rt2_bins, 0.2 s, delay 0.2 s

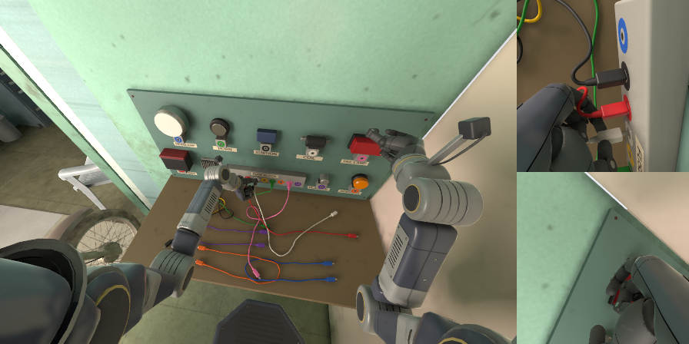R 528 -226 473, 85 50 -13, 46 -85 -27, 24, tips 16 20 106, 16 74 107, 7 44 74, -10 40 66, -21 39 60. L 592 89 95, 52 -78 -34, 12 -33 94, 2, tips 18 -34 107, 19 -57 109, 6 -45 62, -10 -44 55, -23 -42 50. Base. Camera 111 11 757, 64 10 -76, 15 -99 0

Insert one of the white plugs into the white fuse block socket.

0 128 128 128 128 128 128 191 128 128 128 128 128 128 128 128 128 128 128 128 128 128 128 129 129 128 127 129 128 255 129 124 123 130 131 123 128 128 128 128 128 128 128 128 128 128 128 128
